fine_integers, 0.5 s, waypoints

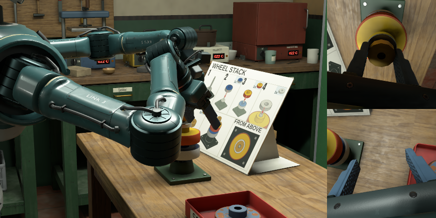R 470 -186 204, 58 18 -79, 30 -95 0, 76. L 504 -7 174, 0 0 -100, -97 26 0, 40. Base. Camera -119 -1277 513, 40 89 -22, 91 -41 0
46969,-18647,20448,-28534,-4378,-9670,7636,50440,-670,17404,-19158,24887,23,4014,0,0,0

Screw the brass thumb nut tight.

46977,-18615,20454,-28536,-4379,-9669,7636,50443,-567,17337,-3505,31108,123,49,-19,3,1
